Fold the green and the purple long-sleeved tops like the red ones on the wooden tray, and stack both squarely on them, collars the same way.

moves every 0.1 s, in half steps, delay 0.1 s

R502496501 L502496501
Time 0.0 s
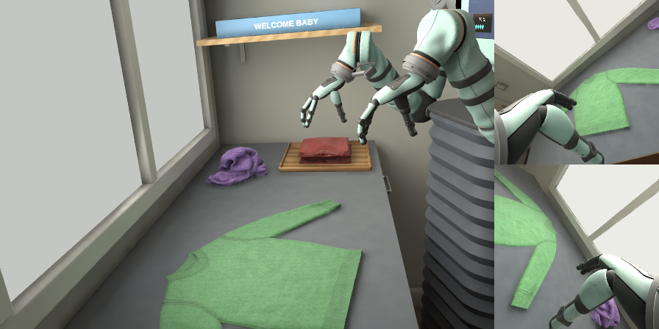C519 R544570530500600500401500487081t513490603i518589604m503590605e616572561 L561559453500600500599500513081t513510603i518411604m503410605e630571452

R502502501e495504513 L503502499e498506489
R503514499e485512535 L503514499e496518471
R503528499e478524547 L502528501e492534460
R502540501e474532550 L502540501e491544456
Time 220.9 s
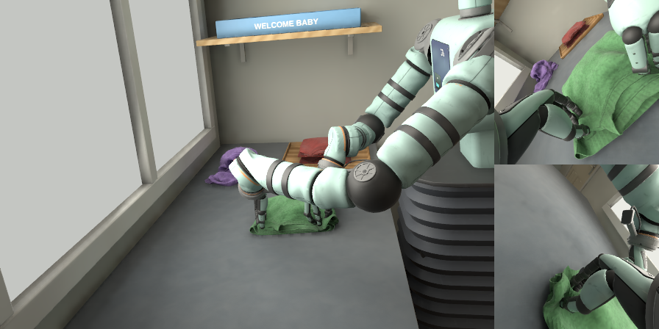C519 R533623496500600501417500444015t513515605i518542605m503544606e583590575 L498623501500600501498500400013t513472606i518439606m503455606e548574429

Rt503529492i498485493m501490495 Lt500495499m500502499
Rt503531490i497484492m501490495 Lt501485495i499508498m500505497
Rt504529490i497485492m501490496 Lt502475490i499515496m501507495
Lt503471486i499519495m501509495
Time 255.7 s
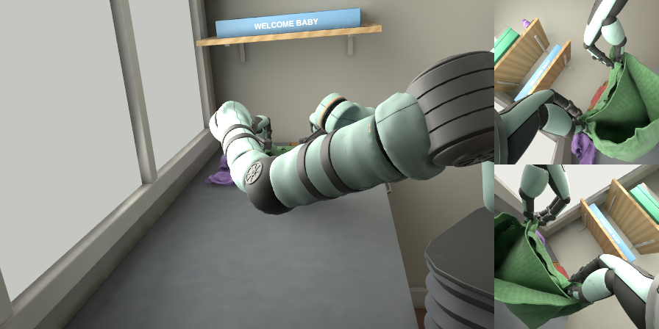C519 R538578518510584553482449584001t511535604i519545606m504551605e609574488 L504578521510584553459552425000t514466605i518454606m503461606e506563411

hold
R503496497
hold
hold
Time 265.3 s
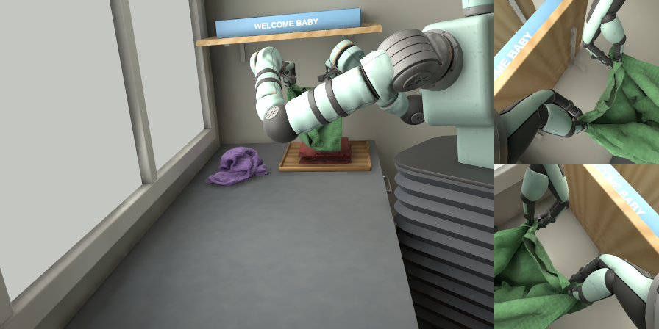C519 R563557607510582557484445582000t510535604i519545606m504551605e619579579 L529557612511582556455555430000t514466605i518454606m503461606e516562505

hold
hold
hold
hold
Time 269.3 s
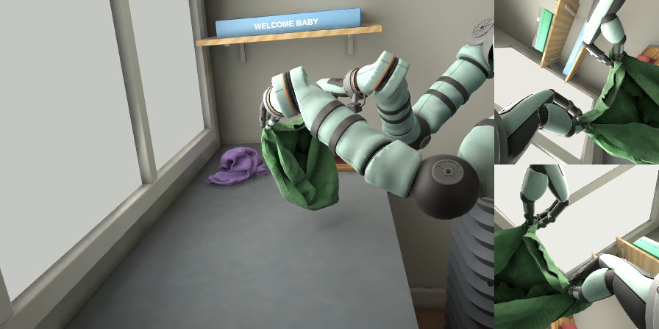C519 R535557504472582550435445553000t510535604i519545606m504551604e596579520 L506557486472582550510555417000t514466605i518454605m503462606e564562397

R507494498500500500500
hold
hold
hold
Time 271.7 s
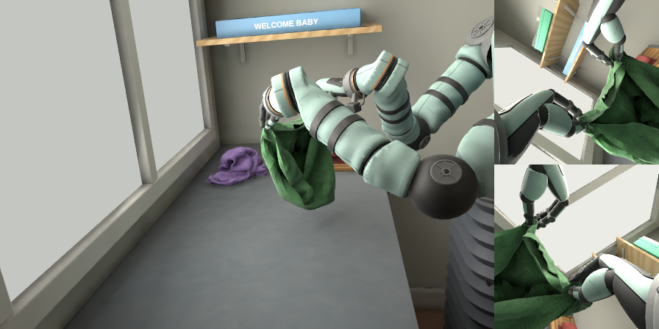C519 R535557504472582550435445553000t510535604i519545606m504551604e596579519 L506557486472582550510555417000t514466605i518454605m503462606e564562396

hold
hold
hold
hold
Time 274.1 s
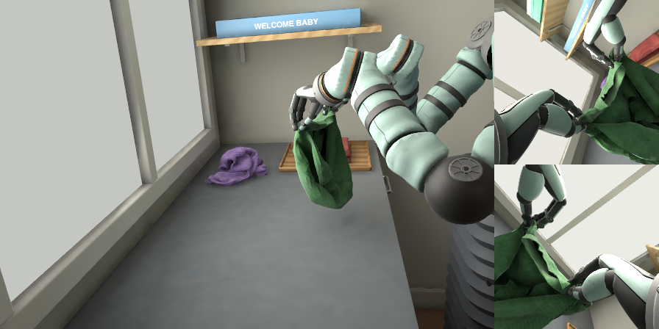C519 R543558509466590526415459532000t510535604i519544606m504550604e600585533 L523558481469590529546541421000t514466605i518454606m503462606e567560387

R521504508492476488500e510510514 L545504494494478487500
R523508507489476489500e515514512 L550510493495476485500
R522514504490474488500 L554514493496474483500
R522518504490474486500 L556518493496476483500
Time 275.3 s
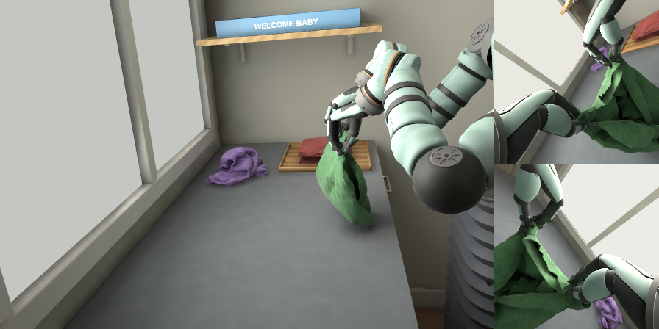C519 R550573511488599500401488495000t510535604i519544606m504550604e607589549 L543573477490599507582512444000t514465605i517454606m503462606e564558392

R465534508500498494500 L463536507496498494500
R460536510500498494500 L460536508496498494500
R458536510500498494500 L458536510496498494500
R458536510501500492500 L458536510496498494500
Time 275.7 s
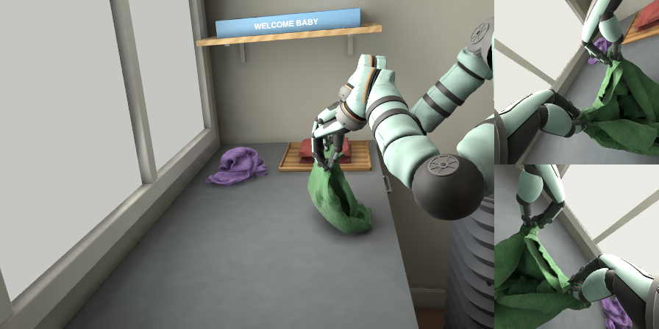C519 R542582513494600500400494494000t510535604i519544606m504550604e607588555 L535582479495600503583506445000t514465605i517454606m503462606e565562394

R460536508501500492500 L460536508496500494500
R465534508500500494500 L465536508496500494500
R467532507500500494500 L467534507496500494500
R467534507501500492500 L467532507496500494500
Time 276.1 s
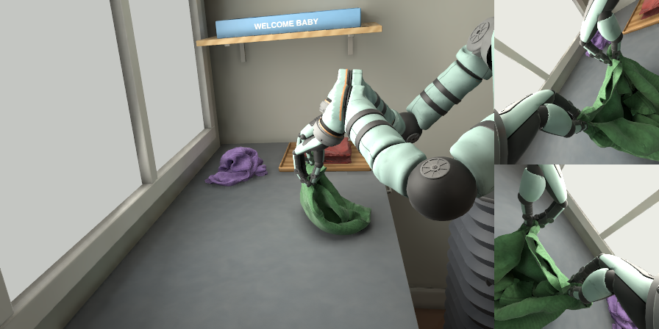C519 R532591515501600500400501493000t510535604i519544606m504550604e605585556 L526591481501600500584499445000t514465605i517454605m503462606e564564398

R468534505499500491500 L469532508495500492500
R467532507499500491500 L467534507495500492500
R467532507501500492500 L467534507494500493500
R466532506501500492500m500495498 L467532507494500493500
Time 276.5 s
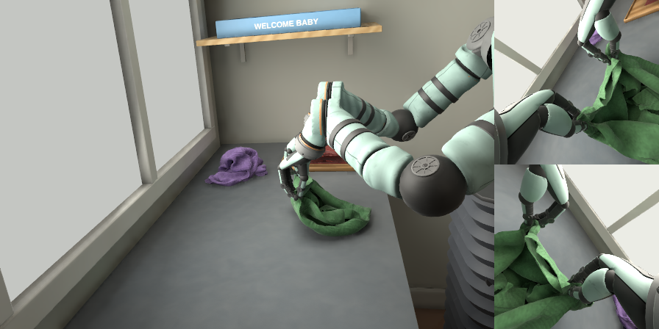C519 R525599516508600500401508493000t510535604i519544606m504550604e601583555 L518599482507600495583491445000t514465605i517454605m503462606e563565404

R467534507502500490500 L467532507494500493500
R467532507500500489500 L467532509495500492500
R467532507500500489500 L467534509495498492500
R467532507502500490500 L467532507495498492500
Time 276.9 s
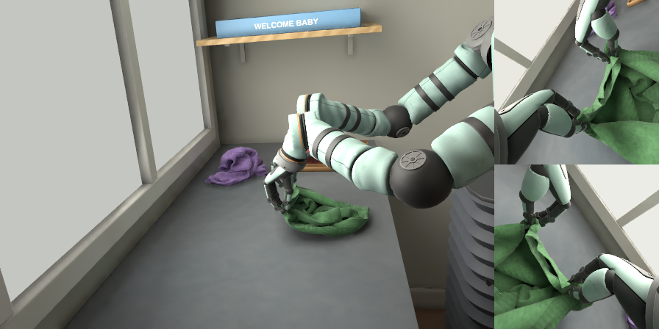C519 R517607518517599501402517493000t510535604i519544606m504550604e596579553 L511607484514599491582483446000t514465605i517454605m503462606e562564412

R468532505502500490500 L469530508493500491500
R473528505500500489500 L472528506493500491500
R474524505500500489500 L474526505495500492500
R477520504501500492500 L479520505494500493500
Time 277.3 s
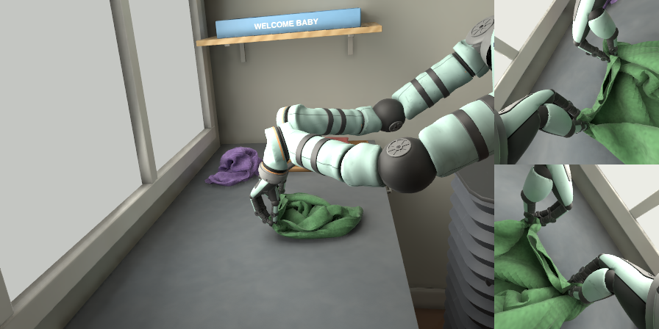C519 R510615519526597502404526494000t510535604i519544606m504550604e590572548 L503615485522596486581474448000t514465605i517454605m503462606e560562423

R483516504501500492500 L483514504494500493500
R488512504500500494500 L488512504
R490508503501500496500 L491508501497500497500
R496504500501500498500 L496504500
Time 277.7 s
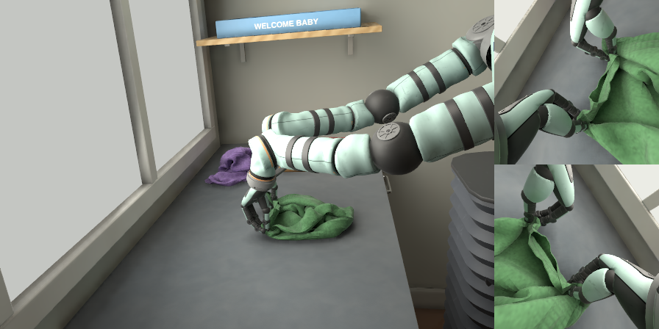C519 R505620520533594502406533494000t510535604i519544606m504550604e584564541 L499620486527595483579467448000t514465605i517454605m503462606e560559434

R499500502 L500500500498500499500
L503498499
hold
hold
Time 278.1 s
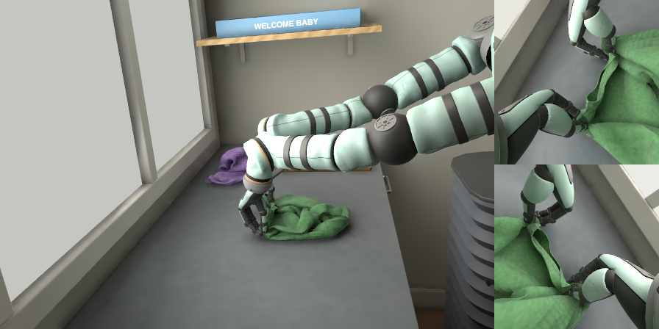C519 R504621520534594502406534494000t510535604i519543606m504550604e582562539 L498621487529594481579465449000t514465605i517454605m503462606e561557439

hold
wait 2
R506496500 L505496498
hold
hold
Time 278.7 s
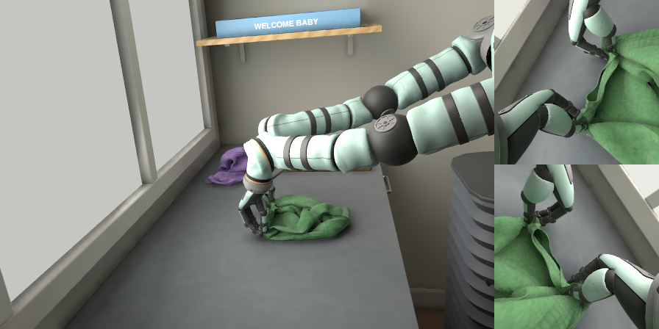C519 R504621520534594502406534494000t510535604i519543606m504550604e583562539 L498621486529594481579466449000t514465605i517454605m503462606e561557438

hold
hold
hold
L505494498
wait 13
Rt506522489i497482491 Lt502476488i500516492m501507495
Rt505509495i498493496m499500499 Lt500489494i500506496m500497498
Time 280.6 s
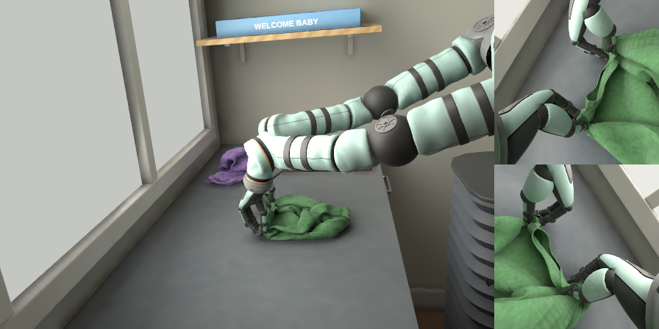C519 R504621520534594502406534494000t509535604i519543606m504550604e583562539 L498621486529594481579466449000t514465605i517454605m503462606e561557438

Rt503492500i499510500m499506500 Lt499507499i502494499m500487501
Rt503485501i499517500m500508501 Lt499515500i503489500m500484500
Rt504483501i500516499m500508501 Lt498518501i502488501m501481500
Rt502485501i500510499m500504501 Lt499512501i501492501m501488500
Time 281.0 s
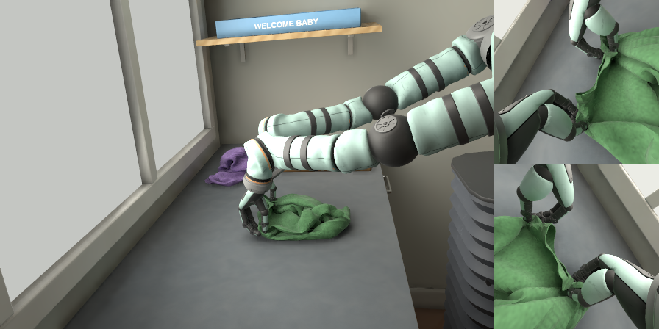C519 R504621520534594502406534494010t511530603i518551606m503555604e583562539 L498621486529594481579466449007t514469603i517448604m503452606e561557438

Rt501494501i500502500 Lt500505500i500497500m500494500
Rt500500501 L505496498m500499500
Li500501500
Ri500499500
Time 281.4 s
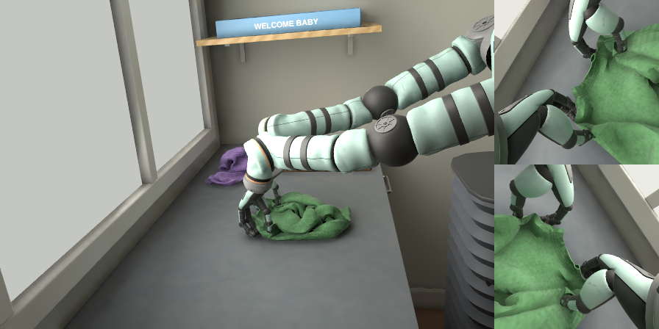C519 R504621520534594502406534494028t513519605i518559606m503559605e583562539 L498621486529594481579466449027t513480604i518441605m503441605e560557438

Lt500499500
Lt500494499i500503499m500502499
Lt501488498i500506498m500504499
Lt501487497i500508498m500505499
Lt501491498i500505499
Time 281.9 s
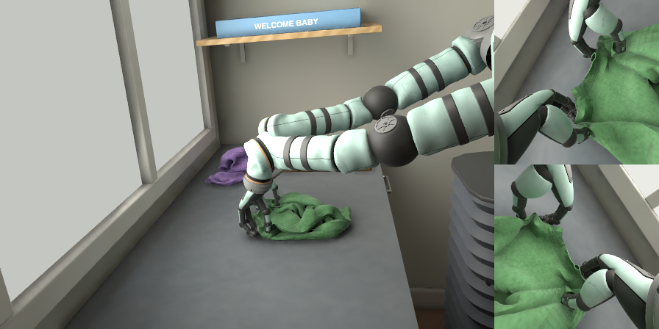C519 R504621520534594502406534494027t513520605i518559605m503559605e583562539 L498621486529594481579466449016t513473603i518445604m504443604e561557438

Lt500498500i500502500
Lt499503502i500499501m500500501
Lt499505502i500498501
R504490500499500502500 L503490499501500503500
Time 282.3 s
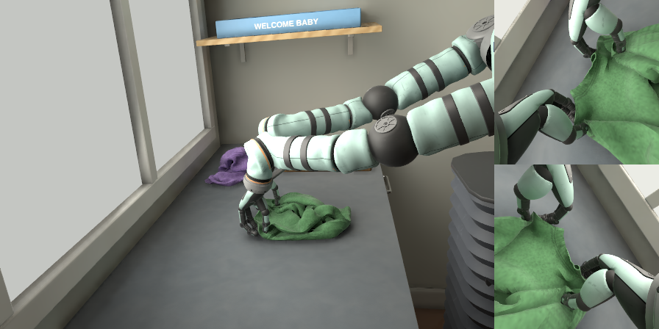C519 R504621520534594502406534494027t513520605i518559605m503559605e583562539 L498621486529594481579466449011t513470603i518448604m504446604e561557438

R502482501500500506500 L501482498504500506500m500501501
R501468503499500513500 L499468497508500512500m500501500
R502458505499500519500 L500456496511500517500t500508501i500494501m500496500
R504456506498498521500 L503456493511500517500
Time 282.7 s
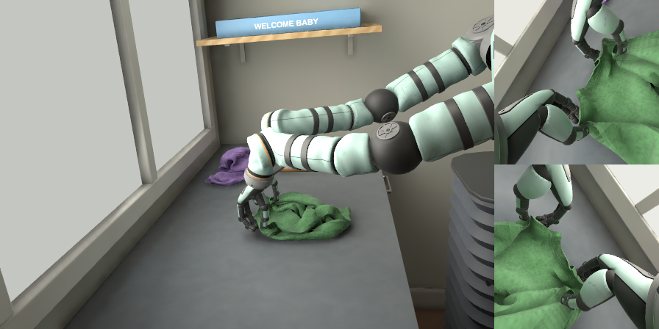C519 R503616520527596502404527493027t513520605i518559605m503559605e584565543 L497617486522596485581473448014t513473604i518447604m504446605e560558432

R507458509498498516500 L504460491510500512500
R510462512499498513500 L506462485508500512500
R511466515499498513500 L510464480507502511500
R514468520498498512500 L512466475507504509500
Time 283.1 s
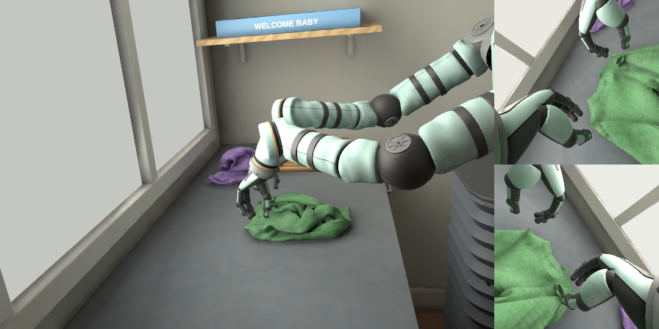C519 R504609522516599501402516492027t513520605i518559605m503559605e589570550 L497609484513599491583484446026t513480604i518441605m503442605e560561420

R515468523498496510500 L514468469506504507500
R518470526499494508500 L518470464506504507500
R523472530499494508500 L520472458506504507500
R525474535499492508500 L524476454504506506500
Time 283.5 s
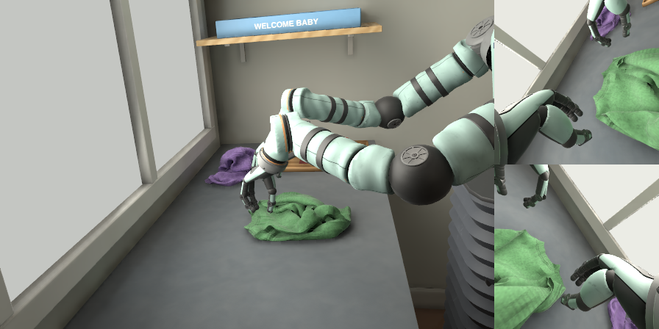C519 R507602528507600501401507489027t513520605i518559605m503559605e593573557 L500602477505600496582494443026t513480604i518441605m503442605e561562408

R529476537500492506500 L526478448502508505500
R532480540500492506500e529504543 L530480443503508503500
R535484543499490504500 L534482440503506503500
R537488542499490502500 L534486438501508503500
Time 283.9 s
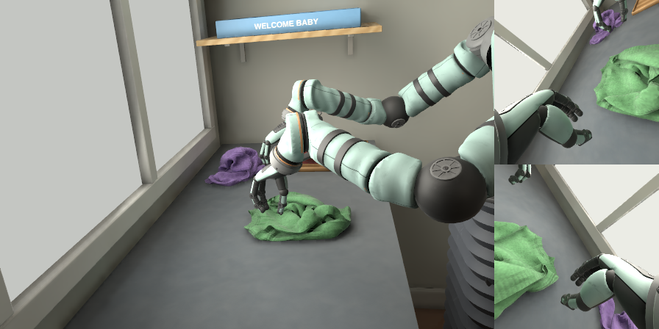C519 R513598537501600500402501482027t513520605i518559605m503559605e600576566 L506598465501600499579499439026t513480604i518441605m503442605e565562393

R536492539499490502500 L534492440502508501500
R527494531 L526494454
R518496520500496500500 L517496472501504498500
R509496510 L509498488
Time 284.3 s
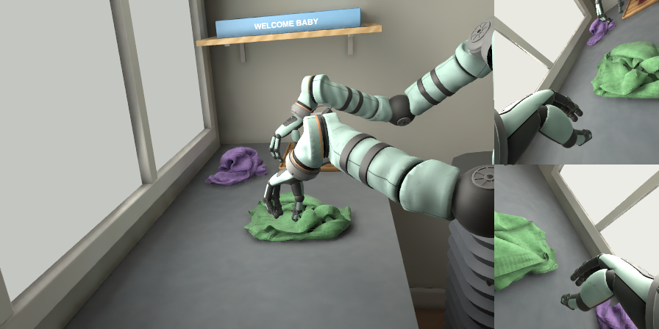C519 R519596545500600500403500477027t513520605i518559605m503559605e607577574 L512596454499600500576501435026t513480604i518441605m503442605e572561380

R503498503 L503498497
hold
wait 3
L502498501
R500496500 L500500500
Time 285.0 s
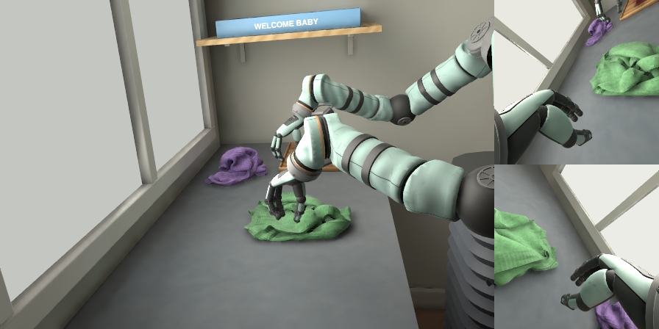C519 R520597546500600500403500476027t513520605i518559605m503559605e608577575 L512596453500600500575500434026t513480604i518441605m503442605e573561378

L500498500
hold
hold
R498498495500496500500t500499500i500501500m500501500 L499498508t500502500i500498500m500498500
R491498490500490500500t500498500i500502500 L495498519500498500500t500503500i500497500m500497500
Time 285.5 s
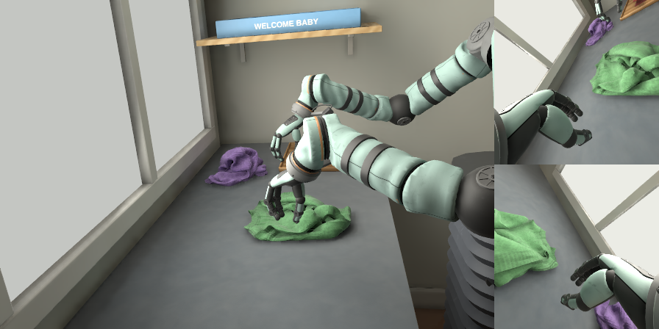C519 R520596546500600500403500476027t513520605i518559605m503559605e608577575 L512597453500600500575500434026t513480604i518441605m503442605e573561378

R483498483500482500500 L486500536500496500500
R475502476500476500500m500501500 L482502549499494502500
R469506473500472500500 L479506556499494502500
R470508472500470500500 L478510558500494500500
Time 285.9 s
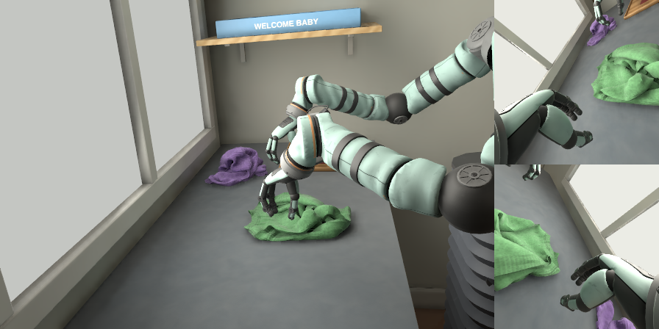C519 R516597542500600500407500464030t513518605i518561605m503560605e603575573 L509598460500600500577500437031t513483604i518438605m503439605e569562385

R471512470499472502500 L479512556500494500500
R473514470499476502500 L481516550499496502500
R473516475500478500500 L485520546501496503500
R475520476500478500500 L486522544
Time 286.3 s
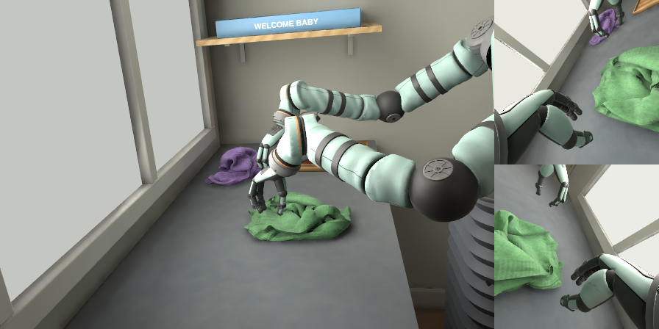C519 R508600535500600500417500445030t513518605i518561605m503561605e596571567 L503601472501600500580499440032t513483604i518438605m503439605e565564398

R477522476501482503500 L485524539500498500500
R479524477501484503500 L486526536
R476526478500484500500 L489530534
R478532479500488500500 L490534531
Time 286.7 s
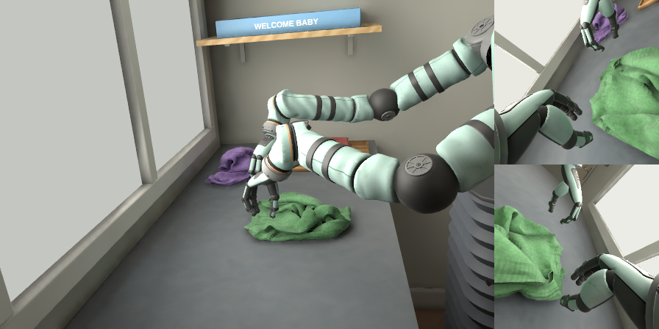C519 R503606530500600500426500433030t513518605i518561605m503561605e590568559 L500607481501600499581499441032t513483604i518438605m503439605e563566409

R486542482500492500500 L491540522
R490548488499494502500 L494546515
R496548494501496503500 L500544506
R501542498 L502538501
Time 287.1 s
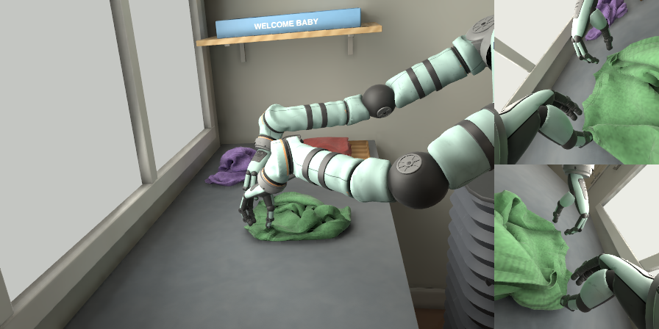C519 R498616526500600499431500427030t513518605i518561605m503561605e585563550 L497617487501600500581499441032t513483604i518438605m503439605e564568417

R504528500 L504526500
R507516498 L503514499
Rt500500499 L503504499
hold
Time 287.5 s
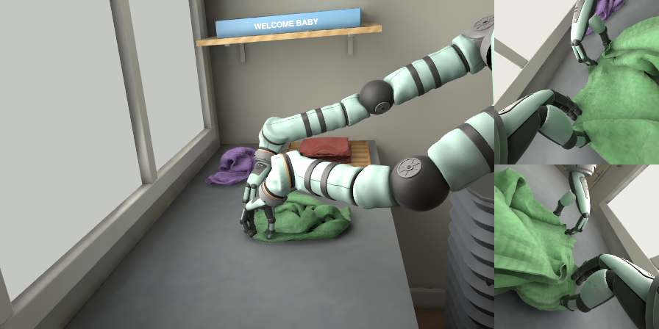C519 R497623526500600500432500427030t513518605i518561605m503561605e581558544 L497624487501600500581499441032t513482604i518438605m503439605e565570419

hold
R504502500 Lt500502500
hold
Rt499500501
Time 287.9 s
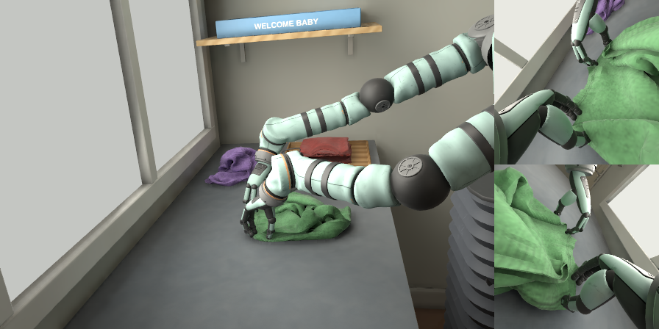C519 R498624526500600500432500427030t513518604i518561605m503561605e581558543 L497624487500600500581499441031t512482604i518438605m503439605e565570419

hold
Rt500502501i500497500m500497500 Lt500499501i500503500m500503500
Rt500505500i500495500m500495500 Lt500496501i500505500m500505500
Ri500495500m500495500 Li500505500
Rt500506500i500494500m500495500 Lt500495500i500506500m500505500
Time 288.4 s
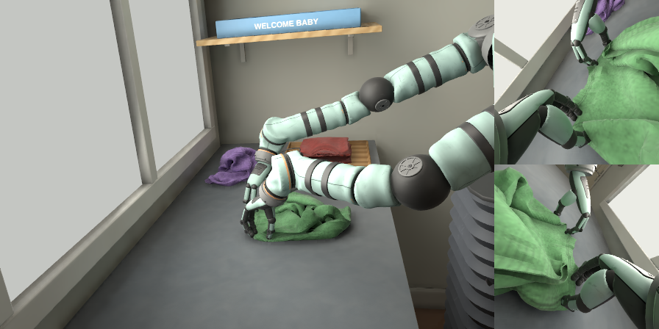C519 R498623526500600500432500427028t513518605i518559605m503558605e581557543 L497624487500600500581499441029t512482605i518440605m503441605e565570419

Ri500494500m500495500 Lt500494500i500506500m500505500
Rt500501500i500494500m500495500 Lt500493499i500506500m500505500
Ri500494500m500494500 L500504500t500498499i500506500m500505500
Ri500494500m500494500 Li500506500m500505500
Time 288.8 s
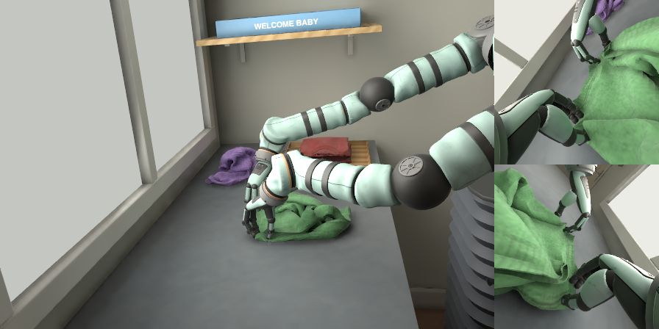C519 R498623526500600501432500427020t512519605i518552606m503553606e581557543 L498623487501600499581499441021t512480605i518447606m503447605e565570419

Ri500494500m500494500 Li500506500m500505500
Ri500493500m500494500 Li500507500m500505500
Ri500493499m500494500 Lt501498500i500508499m500505500
Ri500493498m500493499 Li500509498m500506500
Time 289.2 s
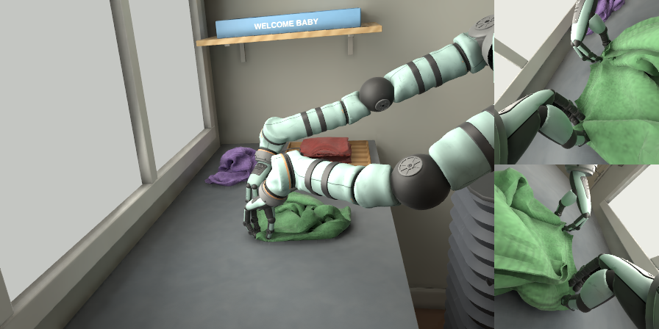C519 R498623526500600500432500427015t513519605i518545606m503546606e581557543 L497624487500600500581499441017t512481604i518451607m503452606e565570419

Rm500493499 Li500509497m500506499
Rt500509498m500497498 Lm500506500
Rt501518496i499494497m501497497 Lt500496500i499500500m500501500
Rt502524493i498490495m501496496 Lt501488498i499503499m500502499
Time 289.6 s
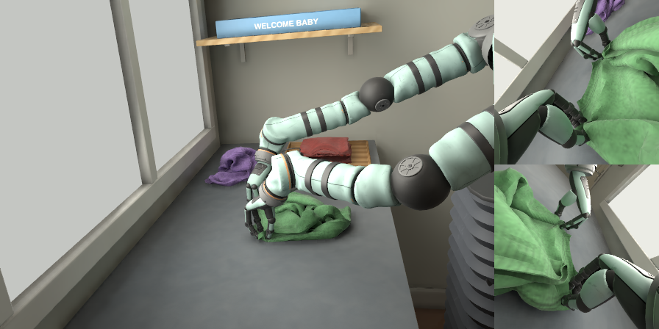C519 R498623526500600501432500427007t513519605i518538604m503539605e581557543 L497624487500600500581499441008t512481605i518461604m503459605e565570419

Rt502522493m501496497 Lt502480495i498509496m501505497
Lt503476493i498513494m501507496
Lt503479493
R504500500t502520493i497490495m500494498
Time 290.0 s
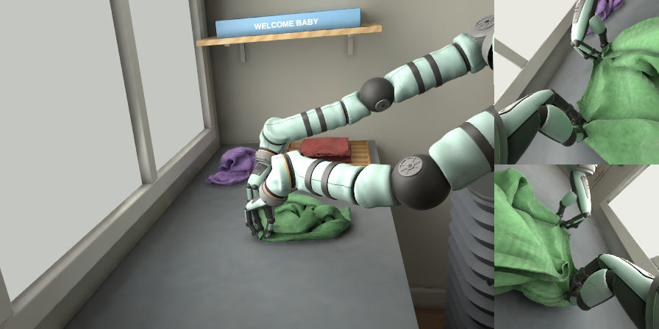C519 R498624526500600500432500427000t513527604i519536603m504539603e581557543 L497624487501600500581499441002t512475604i516462604m504460605e565570419

Lt503479493i498512494m499507497
hold
Ri498489494m499494497 Lt502478493m500508497
Lm502508496
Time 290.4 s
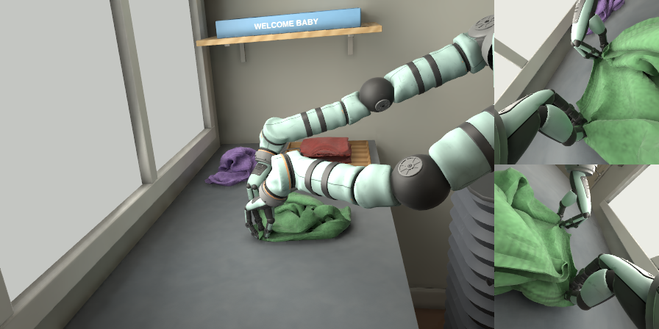C519 R498624526500600500432500427000t513527604i518536603m506538604e581557543 L497624487500600500581499441001t512475604i518462604m502461605e565570419

Lt503477492
hold
hold
hold
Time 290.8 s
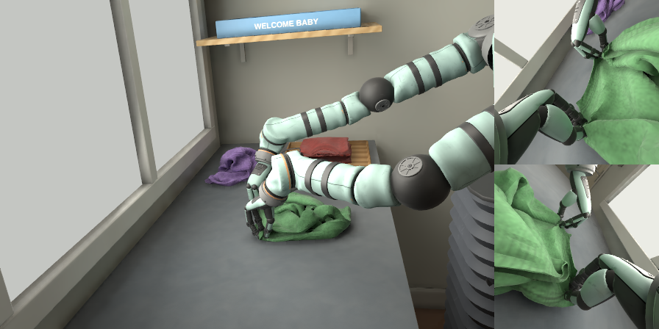C519 R498624526500600500432500427000t512526604i517536603m506538604e581557543 L497624487500600500581499441000t513475604i518462604m505461605e565570419

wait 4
R504496500 L503498499
R506490500 L503494499
R507482498 L503486499
R510476497 L504476500
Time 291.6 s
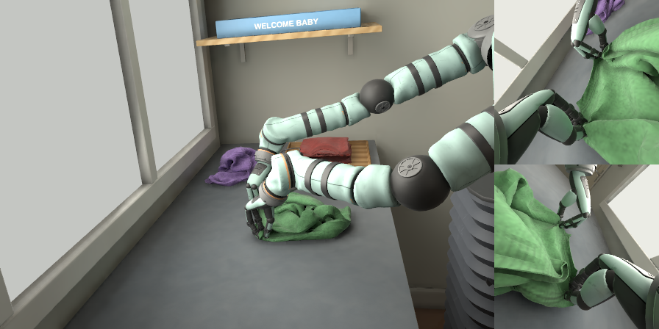C519 R498623526500600500432500427000t512527604i517536603m506538604e582560544 L497623487501600500581499441000t513475604i518462604m505461605e565570419

R511474498 L507474498
R511474498 L507474498
R511474498 L507476498
R512476496 L507476498
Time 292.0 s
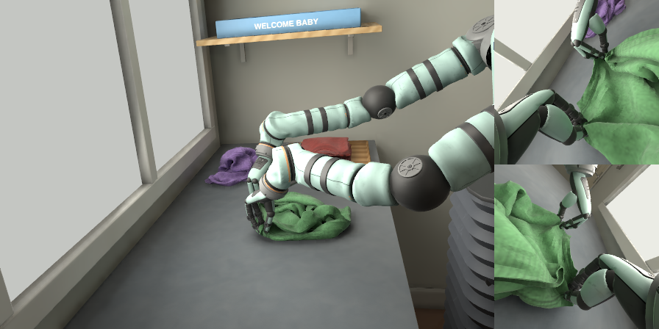C519 R499619525500600500432500427000t512527604i517536603m506538604e585564549 L498619487500600500581500441000t513475604i518462604m505461605e564569417

R512478496 L507478498
R512478496 L507478498
R511480498 L507482498
R510486497 L507486498
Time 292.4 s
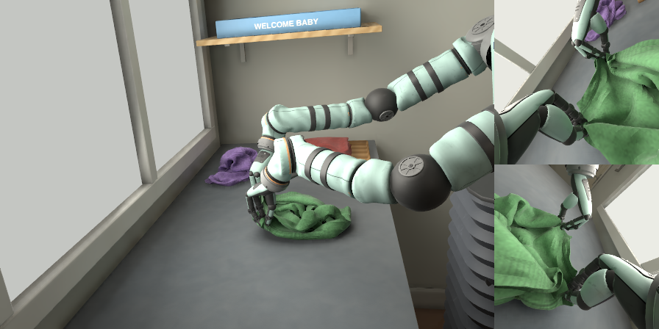C519 R500614525500600500432500427000t512527604i517536603m506538604e587566552 L499614487500600500581500441000t513475604i518462604m505461605e564568415

R507492498
hold
hold
L502496501
hold
